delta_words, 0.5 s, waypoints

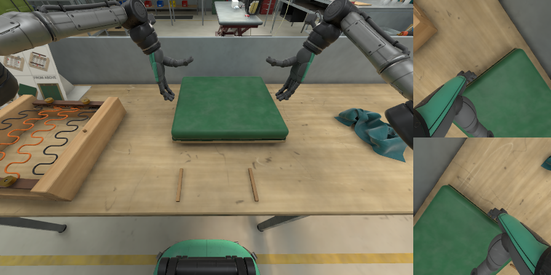R 239 268 491, -85 53 0, 53 85 4, 96, tips 15 -36 106, 21 130 107, 4 131 108, -12 131 104, -30 123 86. L -85 268 491, 85 53 1, 53 -85 -2, 96, tips 15 36 106, 21 -130 107, 4 -130 108, -13 -131 105, -30 -124 85. Base. Head 0 38. Camera 413, 0 78 63, 100 0 0

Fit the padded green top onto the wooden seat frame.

R down 70 away 2 tipaway 0t499501500i501500500m500500500r500500500l499502497 L down 65 tipaway 0t500500501i500501500m500500500r500500500l500499498 B500500500
